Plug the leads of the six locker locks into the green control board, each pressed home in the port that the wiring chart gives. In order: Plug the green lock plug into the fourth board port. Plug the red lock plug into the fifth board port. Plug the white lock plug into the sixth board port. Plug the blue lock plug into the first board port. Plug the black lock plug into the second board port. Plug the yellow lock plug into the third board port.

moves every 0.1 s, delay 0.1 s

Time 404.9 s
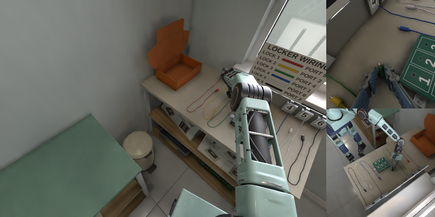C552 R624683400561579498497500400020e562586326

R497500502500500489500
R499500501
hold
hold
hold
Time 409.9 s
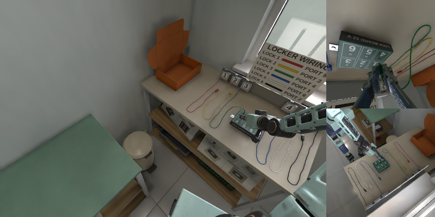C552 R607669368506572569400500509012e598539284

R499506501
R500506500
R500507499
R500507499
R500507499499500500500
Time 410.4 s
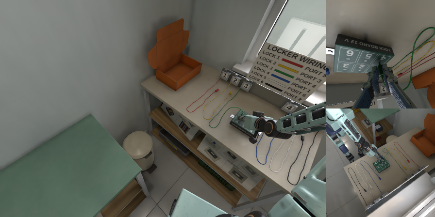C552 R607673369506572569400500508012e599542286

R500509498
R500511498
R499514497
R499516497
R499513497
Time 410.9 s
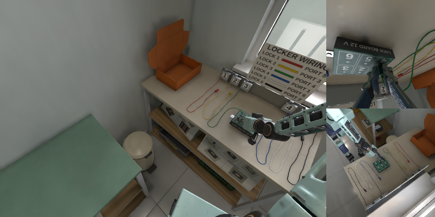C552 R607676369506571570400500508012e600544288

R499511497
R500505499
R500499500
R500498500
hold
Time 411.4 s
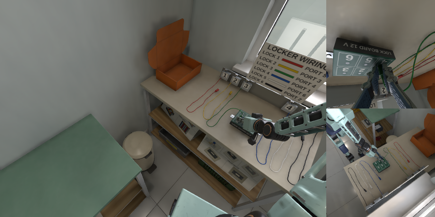C552 R607676369506572569400500508012e599544287

hold
R500498500500500500510
R500498500500500500509
hold
hold
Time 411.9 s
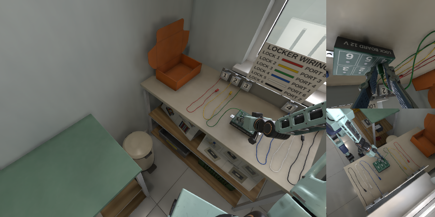C552 R607675369506573568400500508021e599543287

R500497497
R500491491
R499480481
R498469470
R498460463
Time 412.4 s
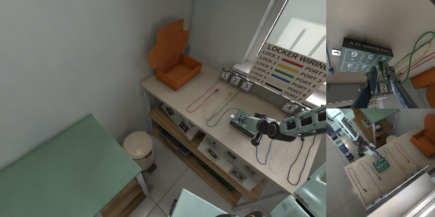C552 R606669363506573568400500508022e598538283

R497457459500498499500
R496462473497490492500
R494472498492478482500
R493483520489470477500
R493489532490467476500
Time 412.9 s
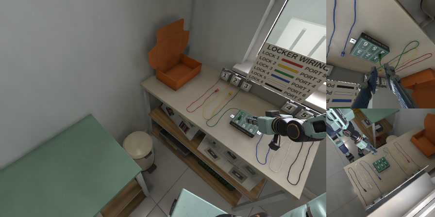C552 R604650352505577564403518486022e588519267

R494492537491466475500
R493494540491467476500
R493495542493469476500
R494496545494470476500
R488499549495470475503
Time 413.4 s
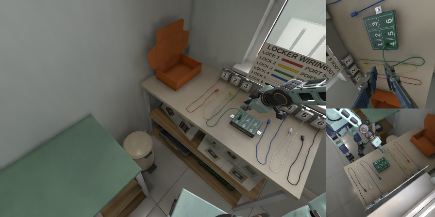C552 R601646373507585553445547431022e595526270

R489502550495472474500
R489504550496474473510
R488506550497476473500e476519545
R488509551496478471512e471523547
R488513550495481470500e465527549
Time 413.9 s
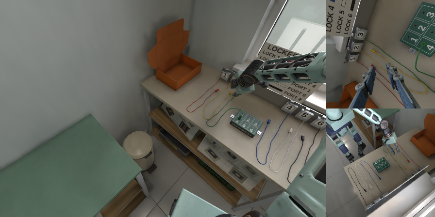C552 R596648400523583550509550414034e590537291

R487517550494483469514e459533550
R488522549493486469500e454542550
R489528547492488470510e453554547
R490534544491490473500
R494540536492493479500
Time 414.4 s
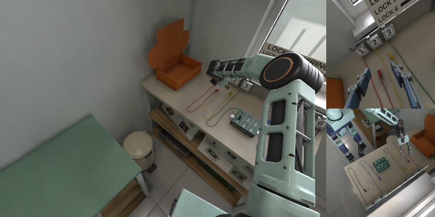C552 R591660426552571548553517417058e570559317

R497542527494495486500
R499535516498497492500
R500524508
R499514504
R499506502501499500500
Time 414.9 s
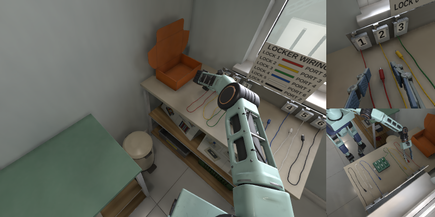C552 R591677436562564545559500419058e555589327

hold
hold
hold
R500501501500499500470
R499503501
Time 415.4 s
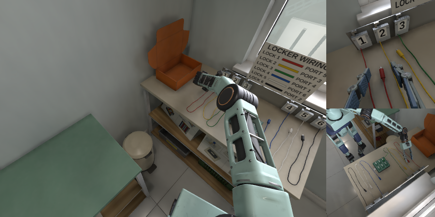C552 R591678436561564546560500420058e554591327

R499505500500499500500
R499506500500498500500
R500506500
R500506500
R499506501
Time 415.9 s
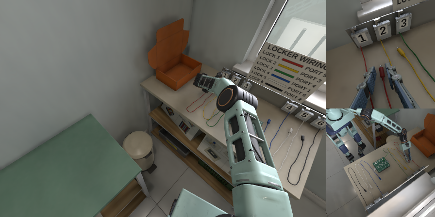C552 R591681437560564547561500421028e555592327

R499506500
R500506500
R500505500
R500506500
R500506500
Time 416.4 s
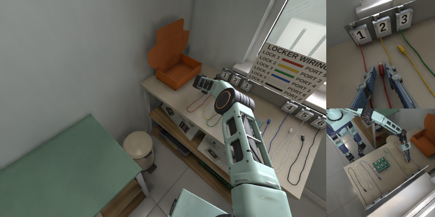C552 R590684437560564547561500421028e554595327

R500500500
hold
hold
hold
hold
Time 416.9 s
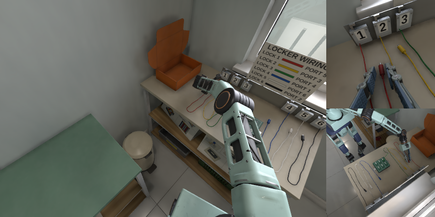C552 R590684437560564547562500421028e554595327

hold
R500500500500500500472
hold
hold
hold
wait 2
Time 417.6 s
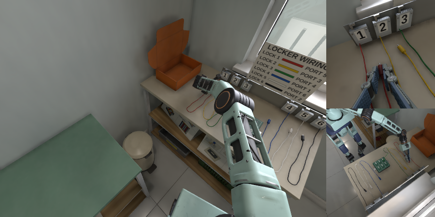C552 R590684437560564547562500421013e554595327

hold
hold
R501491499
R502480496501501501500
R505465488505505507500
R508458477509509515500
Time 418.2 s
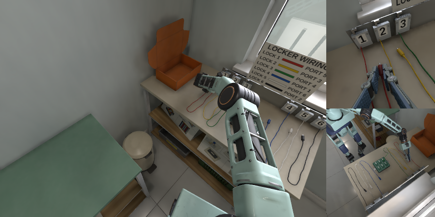C552 R591678435560564548561503421013e555590327

R512458467513514522500e540428477
R514466462516519527500e542438470
R515473461516522530500e540448466
R515478460515524531500e538456463
R515483459514525532500e536465462
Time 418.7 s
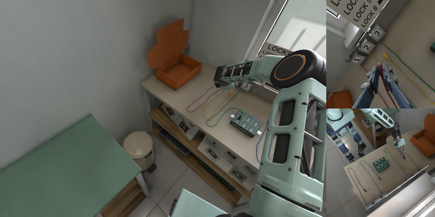C552 R597659417545573552523547415013e574555315

R514487459514527532500e534470460
R514490459513528532500
R514493458513528532500
R514496458512528531500
R513499458511529531500e535494455
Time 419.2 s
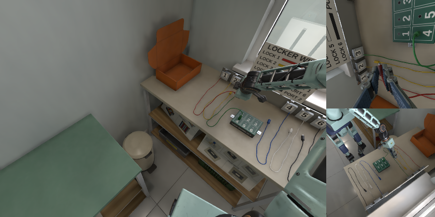C552 R605653394527579555451560437012e591539293

R513502459511529532500
R513506459510528532500
R513511458509528532500
R512516461509527531500
R511524466507523526500
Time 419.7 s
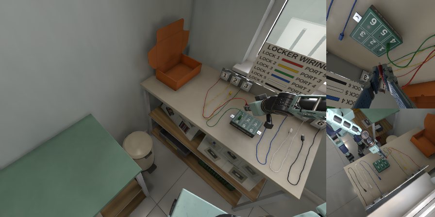C552 R612656371511579560404524487012e611542266

R509529474505516519500
R505526485503509511500
R502519494
R500510499
hold
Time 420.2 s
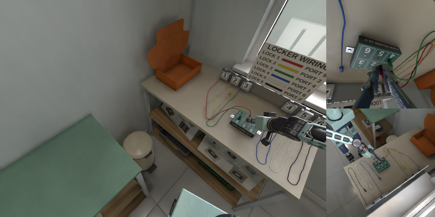C552 R614668361505576564400499509012e624563246

hold
R501504499499500499500
R502507500
R502508500499500499500
R501506500
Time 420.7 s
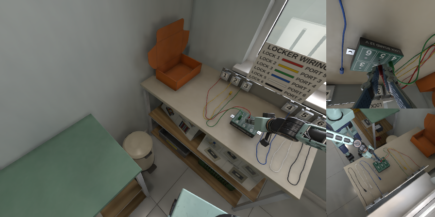C552 R615671361506577563400501509012e625565247

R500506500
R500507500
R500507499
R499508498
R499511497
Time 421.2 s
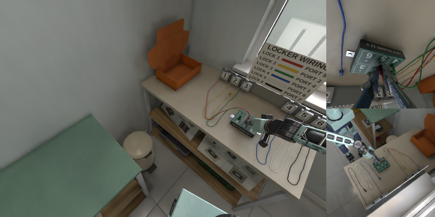C552 R615673362507577564400502509012e626568247

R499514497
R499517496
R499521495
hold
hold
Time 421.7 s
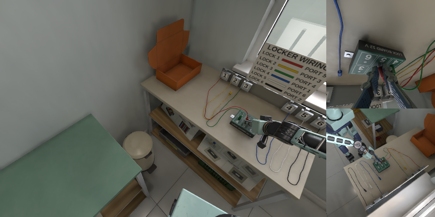C552 R615674363507575566400502508013e627574245

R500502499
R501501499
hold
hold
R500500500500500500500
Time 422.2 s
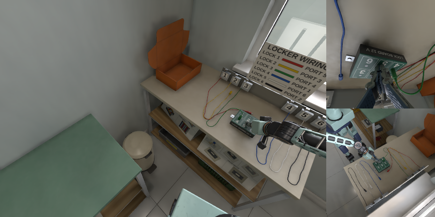C552 R615676361507577563400501509000e627572246

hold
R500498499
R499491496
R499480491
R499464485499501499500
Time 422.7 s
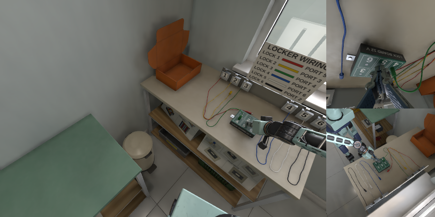C552 R615674359507577563400501509000e626571245

R499457486496505496500
R503462502486513489500
R508471520477518484500e462449576
R509480531471513486500e467479581
R510488530468507492510
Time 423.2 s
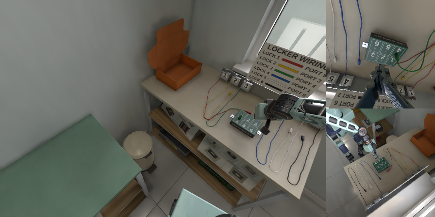C552 R617655361530586541406522524000e616546257

R509495528470498498508
R508499529474490502500
R510502527476485504513
R512505525478476505500
R511508525481466506525
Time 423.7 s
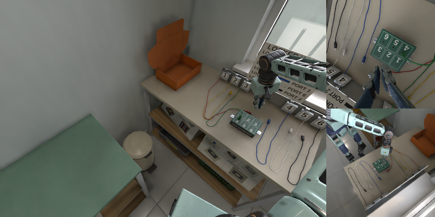C552 R623653376527596497404527497010e605558291

R511510521485460505500
R510512518489458503511
R510515517490457503500e487527516
R509519517491458503500e486529517
R508526515492463502500e484529515
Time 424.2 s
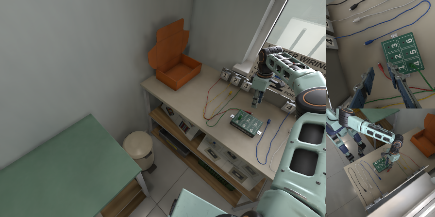C552 R628660386523597489432508427038e596576307

R506530513494471501500
R504526508497483501500
R503519504
R502509502501498499500
hold
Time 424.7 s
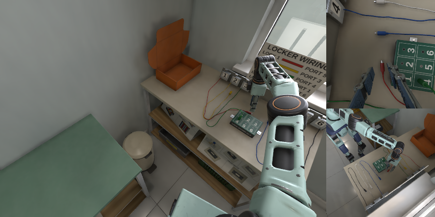C552 R630673390523597490462499408038e587590315

R501500501
hold
hold
R500503498500501501485
R501507497501501502500
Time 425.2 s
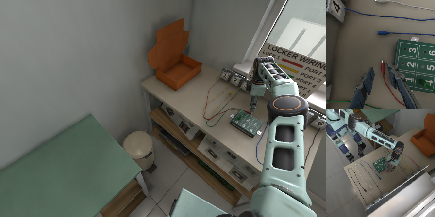C552 R631673390524597490462500407038e587591314

R501511498
R500512499
R500513500
R500513500
R500511501
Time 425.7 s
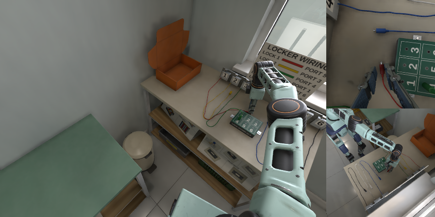C552 R631679389522597491462500408023e588593314

R501508502
R501505504499498498500
R501503506498495496500
R500502508498492492500
R500501509497489489500
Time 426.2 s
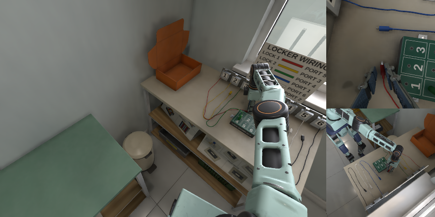C552 R631682391526596490466500406023e582599317

R500501509497488487500
R497501509497488486500
R498500508498489485500
R498500508499490485500
R497501506499490486500e500494501
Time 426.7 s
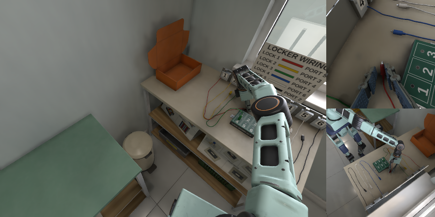C552 R631683396552585493487500401023e580595318

R497501505499491486500e499497500
R497501504500493486500e494499504
R497501504500494487500
hold
R500500500500499498500
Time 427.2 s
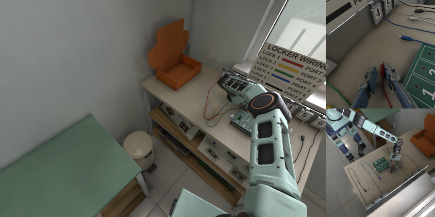C552 R629683398572570501501500400023e578593320

hold
hold
R500499500500501500500
R500500499500505500500
R499501499500509500500
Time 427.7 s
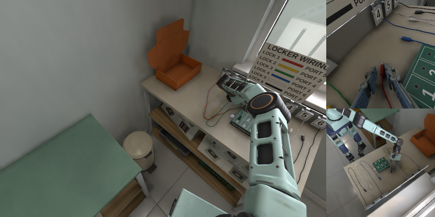C552 R629682398572569500500500400023e577593320

R499503499
R499504499500502499500
R501505499
R500500500500500500500
hold
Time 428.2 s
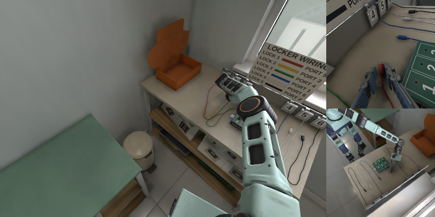C552 R629683398572569495492500400023e572599322

hold
hold
hold
hold
R500500500500500500477
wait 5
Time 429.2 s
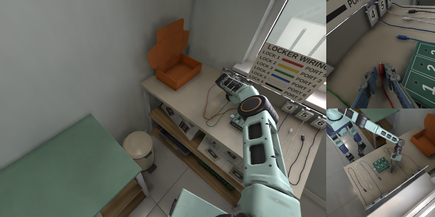C552 R629683398572569495493500400020e573599322

hold
hold
hold
hold
R500492499
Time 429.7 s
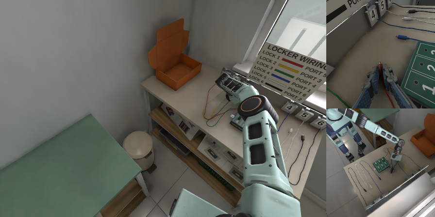C552 R629683398572569495493500400013e573599322

R499482498501501500500
R498470495507502502500
R497464491512504503500
R497462485518506505500e537441474
R494465482525509509500e540440464
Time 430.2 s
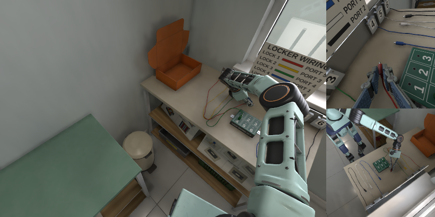C552 R627670395571571502489514402013e581582318

R493469478530512512500e540444455
R492474475533515517500e538450449
R491480475533516520500e536461445
R491484476531517523500e533472444
R492488476530518525500e532482443
